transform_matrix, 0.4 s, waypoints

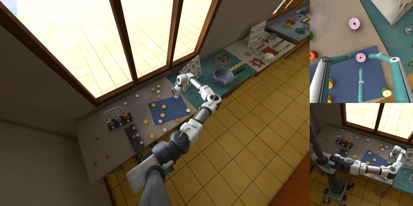R 445 -624 59, 0 0 -100, -89 -45 0, 54, tips 0 -33 200, 29 17 199, -29 17 199. Base. Camera 33 -50 1093, 40 -26 -88, -55 -83 0
matrix: 0.451 -0.892 0.002 0.445 -0.892 -0.451 -0.003 -0.624 0.003 -0.001 -1.000 0.059; gripper: 0.054; thumb: 0.000 -0.033 0.200; index: 0.029 0.017 0.199; middle: -0.029 0.017 0.199
base: 0.000 0.000 0.000

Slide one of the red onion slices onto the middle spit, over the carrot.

matrix: 0.451 -0.892 0.002 0.447 -0.892 -0.451 -0.002 -0.624 0.003 -0.001 -1.000 0.035; gripper: 0.045; thumb: 0.000 -0.031 0.200; index: 0.027 0.016 0.199; middle: -0.027 0.016 0.199
